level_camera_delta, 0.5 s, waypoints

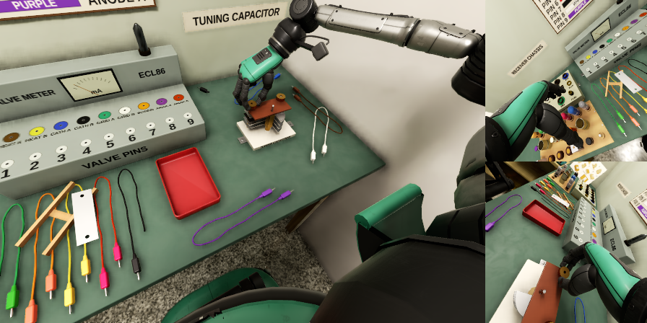R 53 353 444, 0 100 0, -93 0 -36, 18, tips 15 31 124, 24 64 126, 5 64 125, -10 43 56, -22 42 51. L -453 186 -26, 0 100 0, 46 0 -89, 96, tips 15 12 123, 21 -106 124, 4 -106 125, -13 -107 122, -28 -104 102. Base. Head -28 47. Camera 1257, 6 82 57, 100 -7 0

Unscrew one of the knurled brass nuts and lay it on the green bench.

R499500500500370500485t500504499i499497499m500497499r500499500l500500500 L500500500 B500500500
